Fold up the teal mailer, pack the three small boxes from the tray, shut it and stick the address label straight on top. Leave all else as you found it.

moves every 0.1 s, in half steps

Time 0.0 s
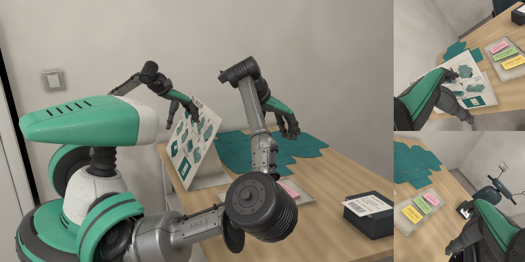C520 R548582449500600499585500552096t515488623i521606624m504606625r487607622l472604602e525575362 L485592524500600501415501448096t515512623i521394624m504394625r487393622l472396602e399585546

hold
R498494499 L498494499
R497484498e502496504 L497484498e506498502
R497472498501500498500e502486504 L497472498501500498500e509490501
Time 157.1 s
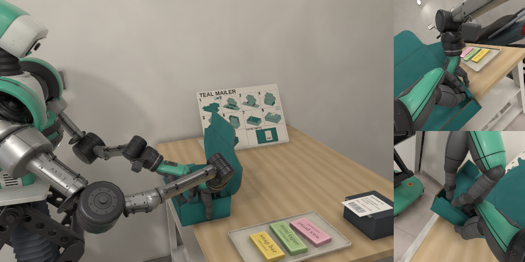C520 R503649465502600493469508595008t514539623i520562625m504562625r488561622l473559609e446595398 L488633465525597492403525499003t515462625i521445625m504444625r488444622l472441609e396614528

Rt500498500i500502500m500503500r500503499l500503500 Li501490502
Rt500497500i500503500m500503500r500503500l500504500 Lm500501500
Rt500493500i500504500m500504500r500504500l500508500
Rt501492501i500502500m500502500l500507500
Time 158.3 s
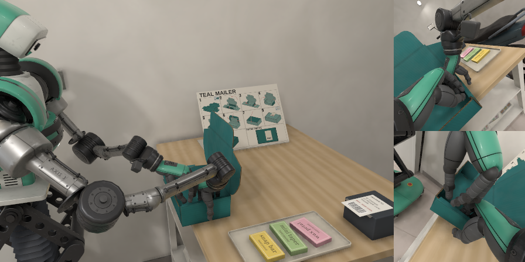C520 R503648465502600493469508595024t515528624i521566625m504566625r488567622l473569610e446595398 L488633465525596492403525500003t515462625i521445626m504444626r488444622l472441609e395614529

R508496502
Li501491502
hold
Lm500501500
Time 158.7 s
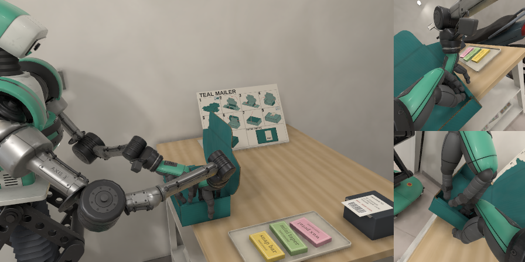C520 R503647465502600493469507595024t515527624i521566625m504566625r488567622l473569610e447595398 L488633465525596492403525500004t515462625i521444626m504443626r488444622l472441609e395614529

hold
hold
hold
R504502499
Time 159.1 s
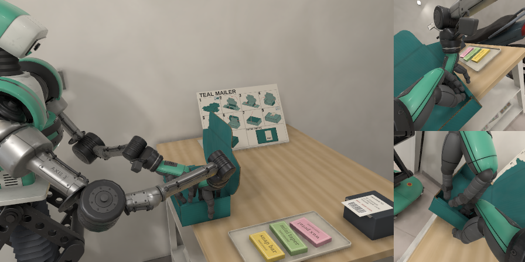C520 R503647465502600493469508595024t515527624i521566625m504566625r488567622l473569610e447595398 L488633465525596492403525500003t515462625i521444625m504444626r488444622l472441609e395614529

R507504498
hold
R506504500
hold
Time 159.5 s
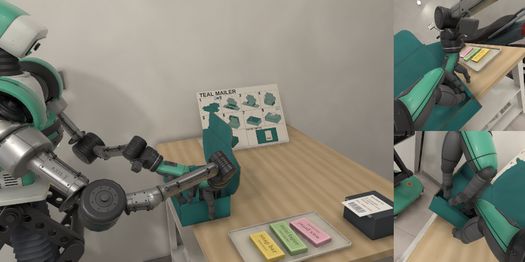C520 R504647465502600493469508595024t515527624i521566625m504566625r488567622l473569610e447595399 L488633465525596492403525500003t515462625i521444625m504444626r488444622l472441609e395614529

hold
L503516503
L503506503i500492503
L506494502i500493502
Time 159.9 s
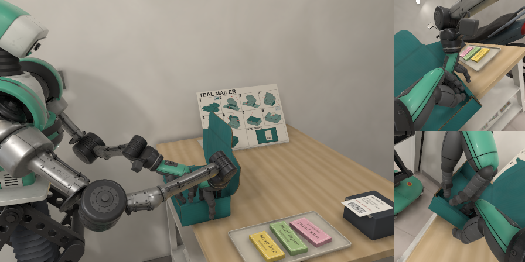C520 R504647465502600493469507595024t515527624i521566625m504566625r488567622l473569610e447595399 L488633466523597492403523500005t515462625i521440627m504444626r488444622l472441609e396614529

L501482502
L488468505i500501499
R498492501 L475464514502502501500t500502500i500504498m500499500r500498500l500499500
R496462501 L485474535503516503500t500507500i500500498m500493500r500493500l500493500e500492544
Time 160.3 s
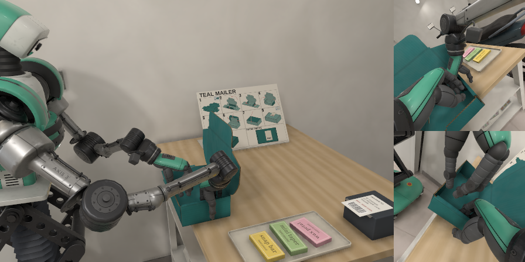C520 R504646465502600493469507595024t515527624i521566625m504566625r488567622l473569610e447595399 L485628468522597493403523501006t515463625i521440626m504443626r488443622l472441609e396614529

R496432499 L506486558505532504500t500513500i500492499m500489500r500489500e506482571
R498436499 L523492578507544506500t500516500i500486500m500486500r500485500l500488500
R498458501e507484490 L524494588507550506500t500514500i500487500m500487500r500490500l500489500
R500470500 L522494594507552506500m500490500r500491500l501489500
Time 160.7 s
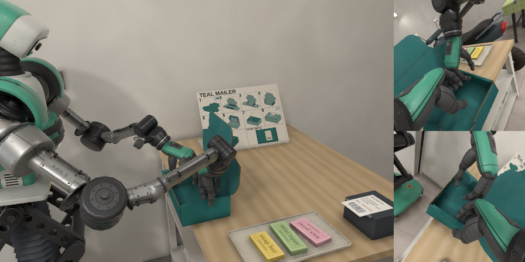C520 R504635465502600493469508595024t515527624i521566625m504566625r488567622l473569610e448592396 L489626484516598493407517533038t515480625i521426626m504427626r488428622l472427609e397609545

R501470498501502502500t500499500i500501500m500501500r500501500l500501500 L518494593508554507500l500493500
R504472487507514511500 L516498594508554507500l500496500
R510474472511528520500r500501500 L515504592507552506500
R509484457514540529500 L511524583507552506500
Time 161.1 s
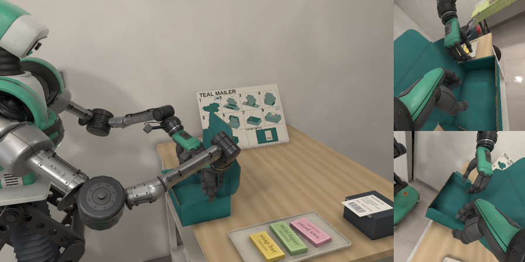C520 R505630462495600497478502598026t515527624i521567625m504567625r487567622l473569609e448590394 L491626500509599494422511562044t515482625i521424626m504424626r488424622l472422610e399599560

R507494448518544532500 L507546567508554507500
R510496438520546533500 L505570541508554507500
R519490435520548533500 L504582516507552506500
R542484443519548535500 L501574502507542506500
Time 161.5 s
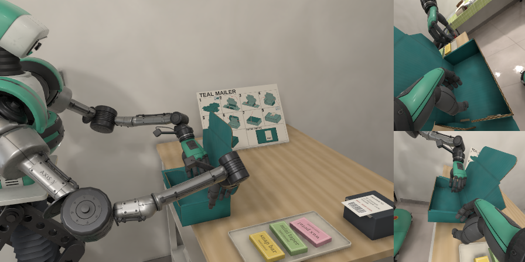C520 R507627450471594518517486598026t515527624i521567625m504567625r487568622l473569609e444592386 L492641510501600498454502589044t515482625i521424626m504424626r488424622l472421610e403596559

R564482458519548535500 L502556501505530504500
R567480478520546533500 L502536501504516501500
R557480492518546532500 L501526502
R548478502518546532500 L500520500
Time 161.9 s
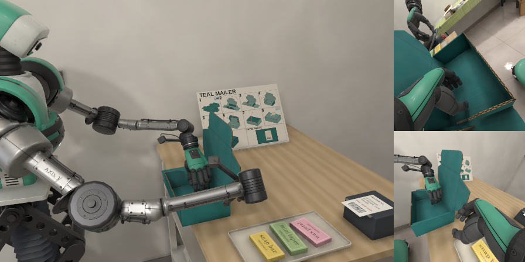C520 R519623446460583539548482586026t515526624i521567625m504567625r487568622l473569609e447589389 L493648510500600500464500593044t515482625i521424626m504424626r488424622l472421610e407596554

R546476505518548532500 L498520499
R542484512520548533500 L498518499
R537492521520548533500 L500518500
R518506537518548532500 L498518501
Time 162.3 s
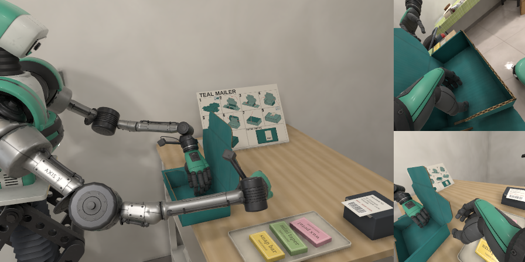C520 R528619451460564566580489559026t515526624i521567625m504567625r487568622l473569609e447591391 L493650510501600501463500593045t516483625i521424626m504424625r488424622l472421610e407596553

R499514546518546532500e456544479 L498518501
R484516539515538527500 Lt499499500
R479510527511528520500
R485506514505514510500
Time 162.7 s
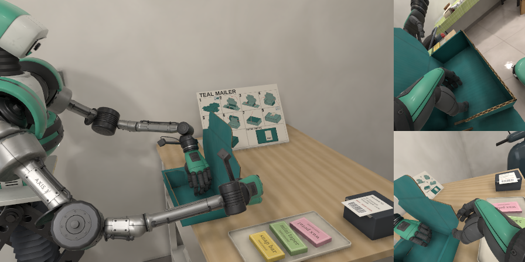C520 R525621458468551580593500537026t515526624i521567625m504567625r487568622l473569609e438598387 L493650510501600501463499593045t516484625i521424625m504424625r488424622l472421610e407596553

Lt498499500
hold
Li499499500
R502500501 Lt498498500
hold
Lt498498499i500499500
R501498502
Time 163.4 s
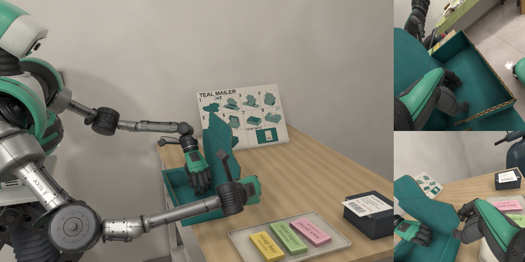C520 R524621458468550580593500536026t515526624i521567625m504567625r487568622l473569609e437599386 L493650510501600501463499593045t516484624i520424625m504424625r488424622l472421610e407596553

hold
Lt497497500
hold
R502502499 Lt498498500
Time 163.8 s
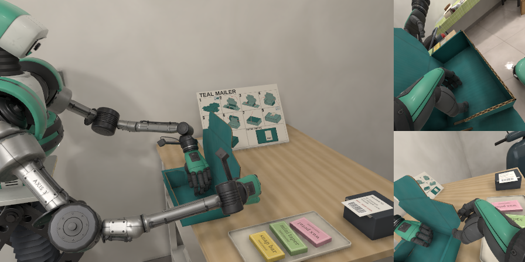C520 R524620459468550580593500536026t515526624i521567625m504567625r487568622l473569609e437599386 L493651510501600500463500593045t516484624i521424625m504423625r488424622l472421610e407596553

R485504494502504499500 Lt499494500i500503500m500501500
R456506485504510493500 Lt500492500i500504500m500502500
R431510486503514488500
R423510500503518488500
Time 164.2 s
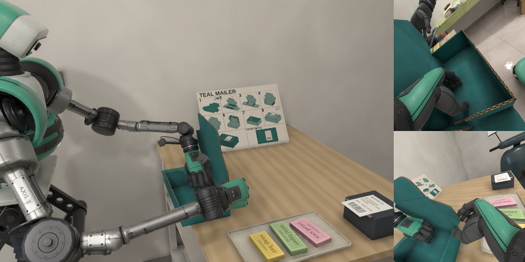C520 R517621456476550583595495530027t515526624i522569626m504568625r487568622l473569609e427602379 L493650510500600501463500593043t516483624i521425625m504425625r488424622l472421610e407596553

R433508516502516494500i499498500 Lt499494500i500502500
R450504527502512501500 Lt499496500i500501500
R467502534501510502500 Lt499497500m500499500
R472502540499512502500e486496485 Li500499500
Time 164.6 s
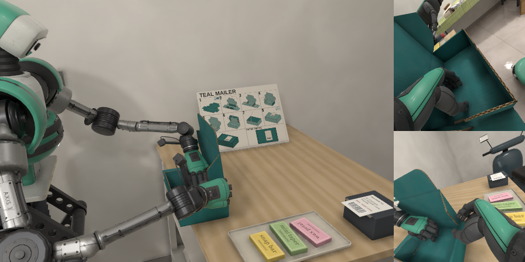C520 R506622460488550586598493518026t515527624i520568626m504568625r487568622l473569609e416604372 L493650510500600501463499593043t516483624i521426625m504425625r488424622l472421610e407596553

R476502547499518504500i501497499 Lt499498500
R483498558500524508500
R496492563501530511500
R510488565500532513500 Lt499499500
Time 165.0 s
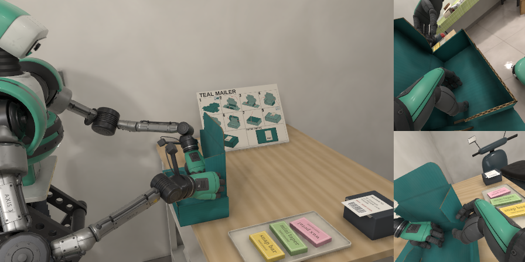C520 R504621471501550587600498500025t515526624i521565625m504568625r487568622l473569609e413607375 L493650510500600501463499593043t516483624i521425625m504425625r488424622l472421610e407596553

R522490561500534513500 Lm500499500
R532494555500532513500i500501501
R534500548501530511500i500502501
R532502539502526509500i500503501
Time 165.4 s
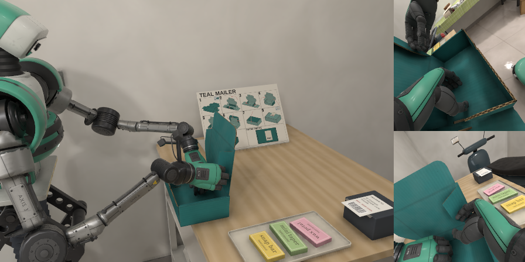C520 R510620481515550585598506479025t515526624i521565625m504567625r487568622l473569609e412617394 L493651510500600501463499593043t516483624i521425625m504424625r488424622l472421610e407596553

R529504527502518509500i500503501
R526502518502510509500
R520502510502502509500m500501501
Rm500502501
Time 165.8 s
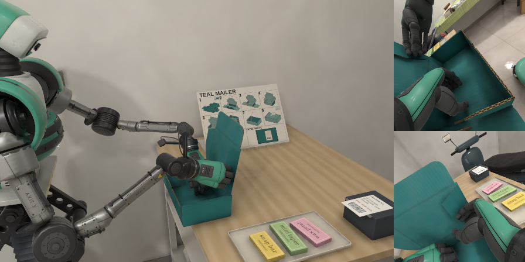C520 R514619484518550585596512473025t515526624i521567626m504566625r487568622l473569609e414619403 L493651510501600501463499593043t516482624i521425625m504424625r488424622l472421610e407596553

Ri500500499
Rm500503501
R493502496499494498500
R474502482497486489500m500504501
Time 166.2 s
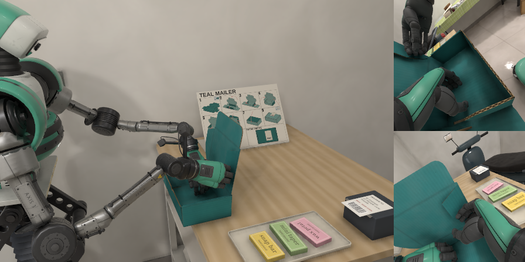C520 R512619483516550585596510476026t515526624i521567625m504567625r487568622l473569609e414619402 L493651510501600501463500593043t516482624i521425625m504424625r488424622l472421610e407596553

R463502464496476484500
R460504451498466485500i500501501m500501500
R473502442499462489500m500499500
R493502439500462494500
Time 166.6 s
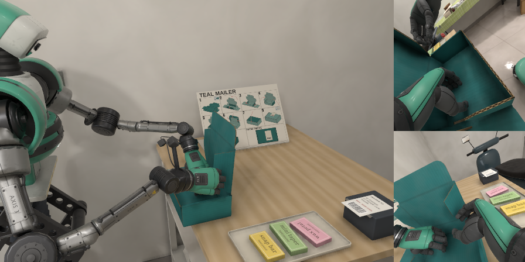C520 R504620473502550586600500498027t515526624i521568626m504569626r488568622l473569609e412612382 L493651510501600501463499593043t516482624i521425625m504424625r488424622l472421610e407596553

R511500441501464498500
R523500442500468500500m500499500
R524496455502476501500
R515498477e515482492
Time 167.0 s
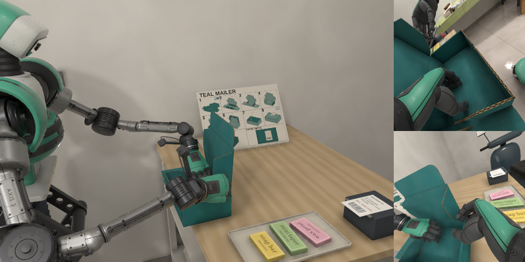C520 R507620462485550585598500518026t515526624i521568626m504567626r487568622l473569609e420601370 L493651510500600501463499593043t516482624i521425625m504424625r488424622l472421610e407596553

hold
hold
hold
R502500501
R498500499498498499500 L498514501
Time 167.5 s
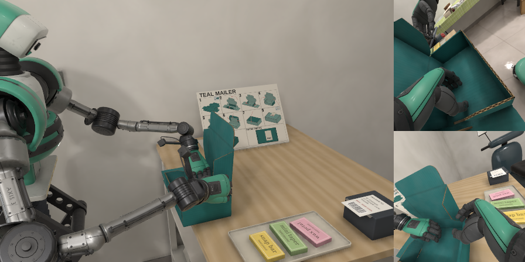C520 R507620462484550585598500518026t515526624i521568626m504567626r487568622l473569609e420599370 L493651510501600501463499593043t516482624i521425625m504424625r488424622l472421610e407596553

R476502489488488492500 L498502501
R449504483477478485500 L498488501
R424504490467470478500 L498472501
R413504504466468475500 L498464499t500501500i500499500
